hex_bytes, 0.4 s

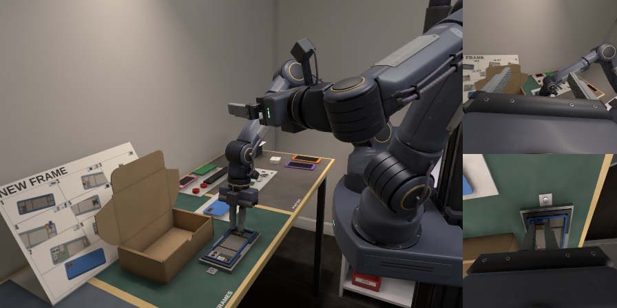R -4 508 826, -8 99 -15, 86 0 -50, 16. L 52 101 609, -49 7 87, 87 -10 49, 110. Camera 549, -1 32 95, 100 4 0

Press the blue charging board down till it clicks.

7FE802805800800800FFF800800800800800800000
